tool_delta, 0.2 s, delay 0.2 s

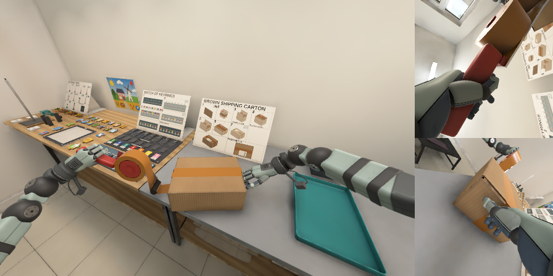R 190 449 371, -10 99 1, -98 -10 20, 0, tips 54 80 67, 19 68 88, 5 72 93, -12 66 89. L -389 307 437, 29 -1 96, -75 62 23, 0, tips 48 -53 83, 17 -33 100, 5 -22 68, -5 -19 66. Base. Head 15 31. Camera 495, 0 52 86, 100 0 0

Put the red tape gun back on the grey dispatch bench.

R500500500500500500500t500500500i500500500m500499500r500500500 L497499500500500499501t495487490i499501499m500501494r500501493 B500500500 E499501
